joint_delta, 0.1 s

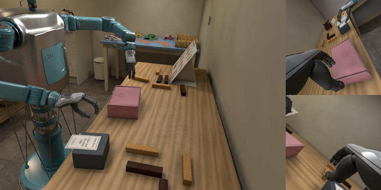R joints 75 85 -114 133 -45 -49 122, 446 -302 136, 63 14 -77, 77 6 64, 31, tips 15 24 124, 21 70 125, 4 70 125. L joints 94 41 -96 94 98 -47 -15, 522 106 159, -1 -1 -100, -42 91 0, 60, tips 15 -10 125, 21 -84 125, 4 -85 125. Torso joints 322. Base. Camera 722 -946 576, -9 88 -46, 99 13 5

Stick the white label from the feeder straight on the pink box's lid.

R438591470474264497674501t500500500i500500500m500500500 L500499501500502498501501t500500500i500500500m500500500 B500500500
